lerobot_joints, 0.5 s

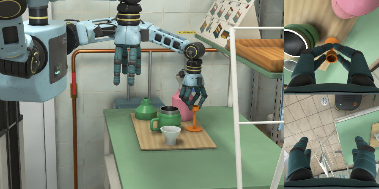R joints -8 133 27 110 -45 88 123, 391 -280 361, 0 0 -100, 0 100 0, 112, tips 19 -66 131, 19 66 131, -19 66 131, -19 -66 131. L joints 101 49 -118 73 -77 74 58, 557 349 108, 0 0 -100, 79 61 0, 0, tips 18 10 127, 19 -5 126, -19 -20 130, -19 20 130. Torso joints 693. Base. Camera 578 -1491 632, -12 96 -26, 99 13 2
{"right_j1.pos": -7.6, "right_j2.pos": 133.0, "right_j3.pos": 27.1, "right_j4.pos": 109.9, "right_j5.pos": -45.0, "right_j6.pos": 88.2, "right_j7.pos": 122.8, "right_grip.pos": 100, "right_thumb_x.pos": 18.6, "right_thumb_y.pos": -65.8, "right_thumb_z.pos": 131.2, "right_index_x.pos": 18.6, "right_index_y.pos": 65.7, "right_index_z.pos": 131.2, "right_middle_x.pos": -18.6, "right_middle_y.pos": 65.7, "right_middle_z.pos": 131.2, "right_ring_x.pos": -18.6, "right_ring_y.pos": -65.7, "right_ring_z.pos": 131.2, "left_j1.pos": 101.2, "left_j2.pos": 48.7, "left_j3.pos": -117.6, "left_j4.pos": 72.6, "left_j5.pos": -77.0, "left_j6.pos": 74.1, "left_j7.pos": 58.3, "left_grip.pos": 0, "left_thumb_x.pos": 18.3, "left_thumb_y.pos": 9.8, "left_thumb_z.pos": 126.6, "left_index_x.pos": 18.6, "left_index_y.pos": -5.2, "left_index_z.pos": 125.6, "left_middle_x.pos": -18.6, "left_middle_y.pos": -20.0, "left_middle_z.pos": 130.3, "left_ring_x.pos": -18.6, "left_ring_y.pos": 19.9, "left_ring_z.pos": 130.3, "t1.pos": 692.7, "forward.pos": 0.0, "left.pos": 0.0, "turn_left.pos": 0.0}

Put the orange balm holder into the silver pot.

{"right_j1.pos": -7.5, "right_j2.pos": 132.9, "right_j3.pos": 27.0, "right_j4.pos": 110.0, "right_j5.pos": -45.0, "right_j6.pos": 88.2, "right_j7.pos": 122.8, "right_grip.pos": 100, "right_thumb_x.pos": 18.6, "right_thumb_y.pos": -65.8, "right_thumb_z.pos": 131.2, "right_index_x.pos": 18.6, "right_index_y.pos": 65.7, "right_index_z.pos": 131.2, "right_middle_x.pos": -18.6, "right_middle_y.pos": 65.7, "right_middle_z.pos": 131.2, "right_ring_x.pos": -18.6, "right_ring_y.pos": -65.7, "right_ring_z.pos": 131.2, "left_j1.pos": 109.4, "left_j2.pos": 55.0, "left_j3.pos": -116.3, "left_j4.pos": 78.8, "left_j5.pos": -77.3, "left_j6.pos": 82.2, "left_j7.pos": 61.6, "left_grip.pos": 19, "left_thumb_x.pos": 18.3, "left_thumb_y.pos": 18.8, "left_thumb_z.pos": 130.8, "left_index_x.pos": 18.6, "left_index_y.pos": -18.8, "left_index_z.pos": 131.3, "left_middle_x.pos": -18.6, "left_middle_y.pos": -17.8, "left_middle_z.pos": 131.3, "left_ring_x.pos": -18.6, "left_ring_y.pos": 17.8, "left_ring_z.pos": 131.3, "t1.pos": 692.7, "forward.pos": 0.0, "left.pos": -0.1, "turn_left.pos": 0.0}
